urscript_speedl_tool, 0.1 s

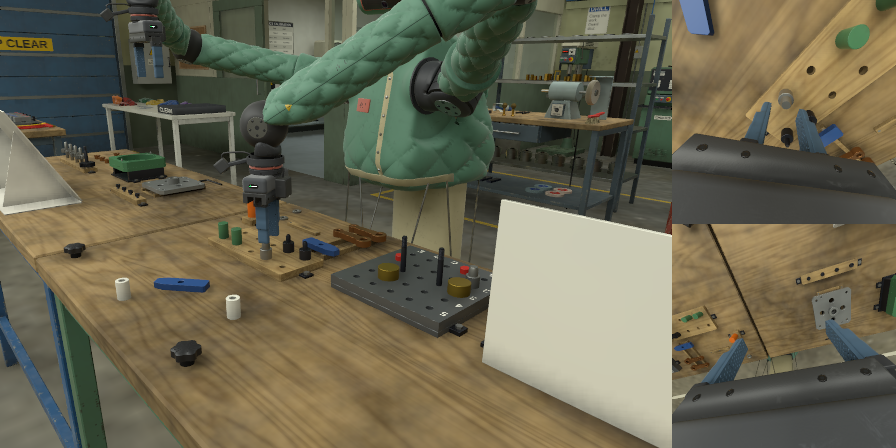R -476 20 1304, 0 100 0, -64 0 77, 110. L -128 311 900, 1 100 0, 28 0 96, 36. Base. Camera 382, 0 31 95, 100 -1 0

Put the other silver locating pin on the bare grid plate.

speedl(in_tool([-0.002, -0.003, -0.002, 0.00, 0.00, 0.00]), a=5) # right
rq_move(0) # right
speedl(in_tool([0.014, -0.004, 0.092, 0.00, 0.00, 0.00]), a=5) # left
rq_move(172) # left
set_base([0.000, 0.000, 0.00])
